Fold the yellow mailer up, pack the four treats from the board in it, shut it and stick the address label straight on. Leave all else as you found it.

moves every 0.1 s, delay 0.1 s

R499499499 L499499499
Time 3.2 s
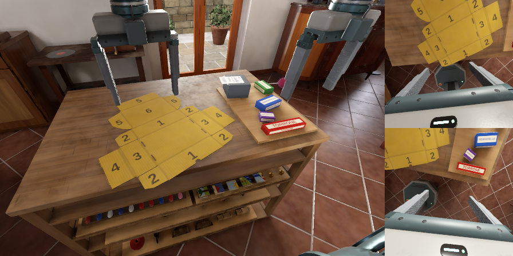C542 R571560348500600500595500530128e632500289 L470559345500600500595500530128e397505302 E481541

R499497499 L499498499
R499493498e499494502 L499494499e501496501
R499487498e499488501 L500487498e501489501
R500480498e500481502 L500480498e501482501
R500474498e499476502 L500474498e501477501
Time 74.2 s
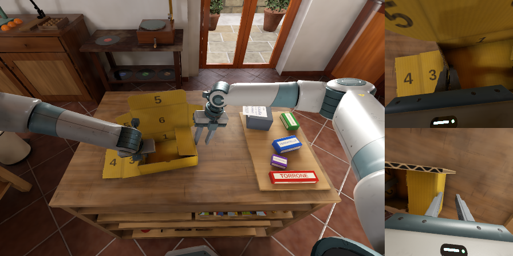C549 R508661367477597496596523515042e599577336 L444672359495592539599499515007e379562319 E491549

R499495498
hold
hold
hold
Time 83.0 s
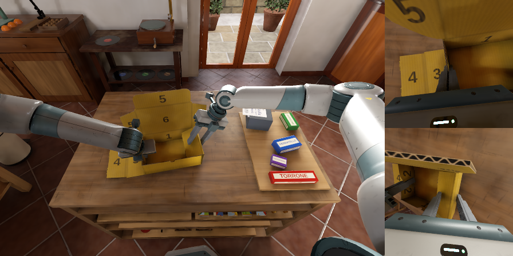C549 R500662366460592493590540516048e602578335 L443672359493592539599500517002e379563320 E491549

R501519500505500476500e452488521
R502520501505500476490
R505518501505500477492
R505516501505500479494
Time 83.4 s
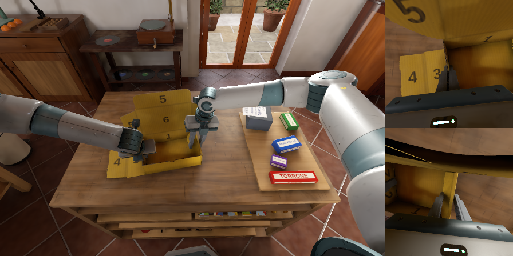C549 R500668366486599497598514517033e588574342 L444672359493592539599500517002e379563320 E491549

R508510502504500484495
R508504502503500490494
R509499502501500498494
R508496502500500503473
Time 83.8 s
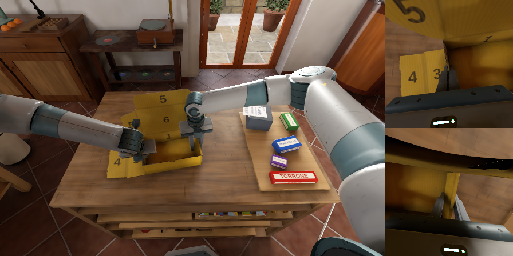C549 R503671366504600501598496517022e577573345 L444672359493592539599500517002e380563320 E491549

R505495501499500507500
R503495501498500508500
R500497500
R499498500499500501500
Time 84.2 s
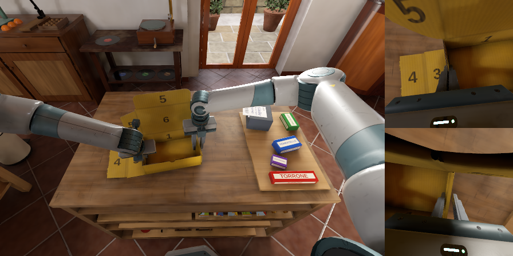C549 R504670366498600500598502517023e582573344 L444672359493592539599500517002e379563320 E491549

R499499499501500497500
R498498500501500496500
hold
R498499500
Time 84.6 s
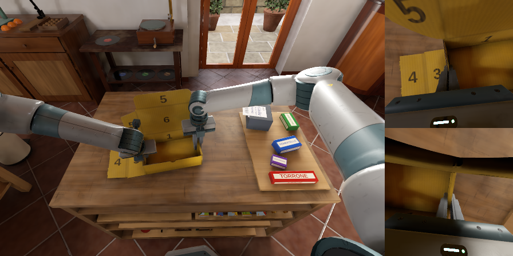C549 R504670366500600500598500517009e581573344 L444672359493592539599500517002e379563320 E491549

R498504499
R498509499
R498515499e495507500
R498520499
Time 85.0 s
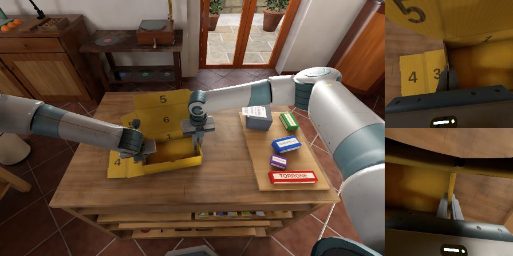C549 R503670367500600500598500517009e580574345 L444673359493592539599500517002e379563320 E491549

R498523499
R498524499
R498523499
hold
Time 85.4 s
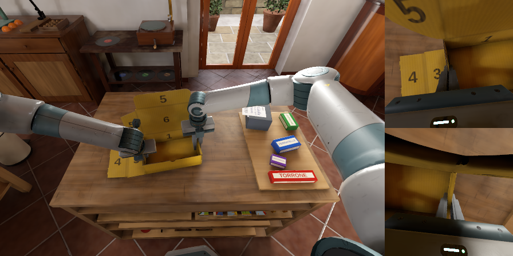C549 R503672368500600501598500518010e579574346 L444673360493592539599500517002e379564321 E491549

hold
hold
R499510498 L497502497499500500538e502498501
R500504498 L496495496
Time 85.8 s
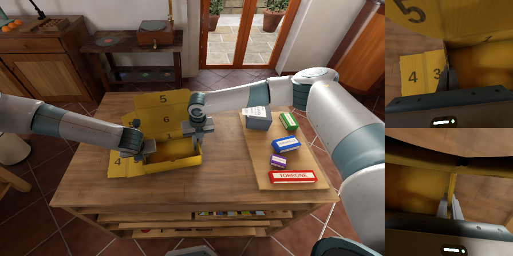C549 R503672368500600501598499517009e579574346 L444672360493592539599500517003e379563321 E491549

R500503499 L499490497
L500483500499500500500
L500473499492500499500
L500464498485500498500
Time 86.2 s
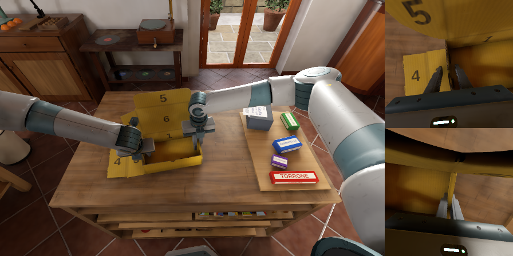C549 R504672367499600501598500517009e580573344 L443669358493592537598500517040e379560319 E491549

L500457499480499496500e501452500
L499455499478499495460e502456499
L494458497478499494500e493468493
L485464493481500493500e483479486
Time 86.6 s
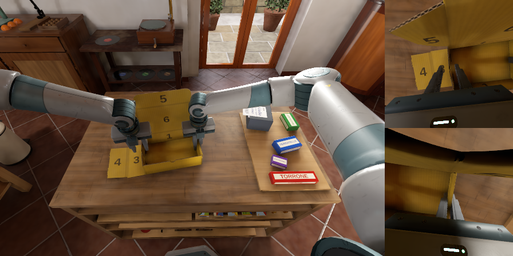C549 R504672367499600501598500517009e580574344 L442656358496598517598501518023e378547319 E491549

L468477487487500491500
L452489482494501489500
L440500479499500489500
R500503497 L436504478502500489500e439514440
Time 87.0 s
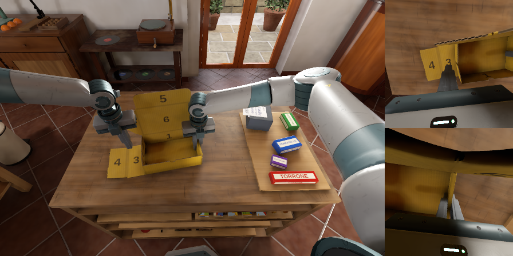C550 R503672367499600501598500518009e580574344 L431649354506600503598494518000e368542311 E491549

L436506477502500489500e444513436
L438508478502500489500e452514438
L445516482502500491500
L456525488502500493500
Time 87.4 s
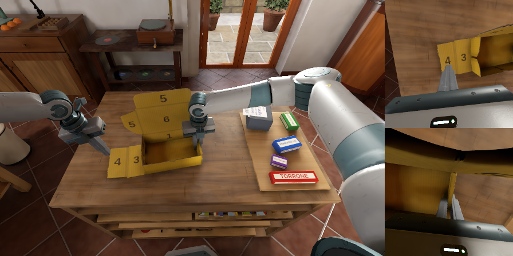C549 R504672367500600501598500517009e581574344 L411651348519598505597481517000e348546291 E491549

L472534496501500496500
L486537502
L495528504
hold
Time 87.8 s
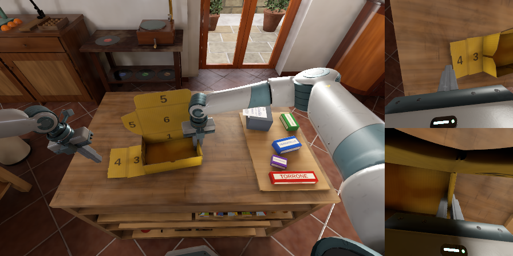C549 R504673367500600501599500517009e581574344 L401662347524597506595475517000e342554283 E491549

hold
hold
L501500499
hold
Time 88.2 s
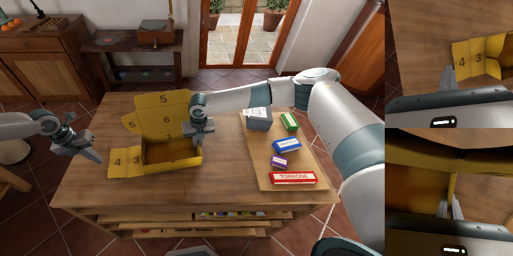C549 R504673367500600501599500517009e580574344 L401665348524597506596476517000e343556284 E491549

hold
hold
L502499500
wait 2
L502499500
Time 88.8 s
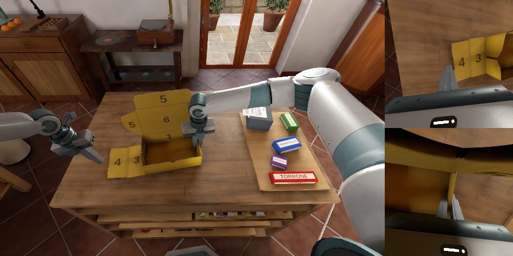C549 R504673367500600501598500517009e580574344 L401665348524597506596476517000e343556284 E491549

hold
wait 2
L503515501499500499500
L506528502499501499500e510514516
L507529503499501499500
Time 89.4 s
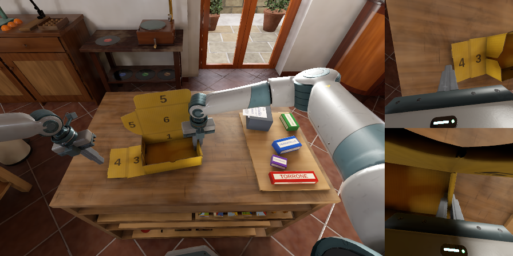C549 R504673367500600501598500517009e580574344 L402667348524597505595475517000e343557285 E491549

L508519503
L509507502
L512501501500500499500
L515494502502500492500
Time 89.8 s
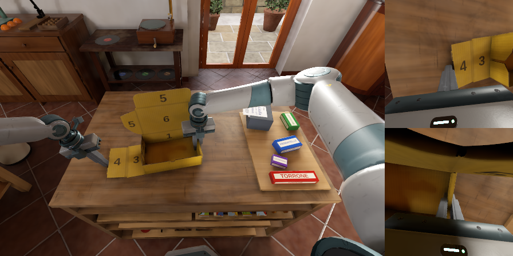C549 R504672367499600501598500517009e581573344 L404673349525597504595475517000e346559288 E491549

L518488503503500484500
L522485504504500478500
L527484504505500476500
L529479505506500475500
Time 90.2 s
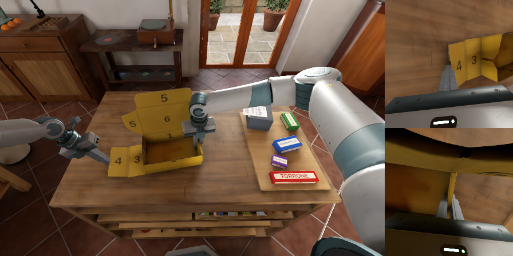C549 R505672367500600501598500517009e581573344 L408670350537593506591463516000e344562285 E491549

L529474505506500475500
L523467505505500477500
L522466505505500479534e495513485
L521473504504500482500
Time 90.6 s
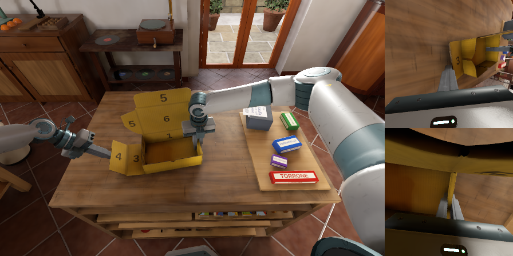C549 R504672367500600501599500517009e581573344 L417661351563577510576436513000e340569277 E491549

L520482504504499483540
L521491504503499483535
L524496504503499483500
L530496505503500484500
